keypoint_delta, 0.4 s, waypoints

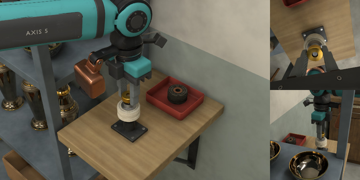R -20 590 690, 0 100 0, 66 0 -75, 32. Camera 708, 0 64 77, 100 1 0

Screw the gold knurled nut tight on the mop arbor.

R501499499476501489523501516
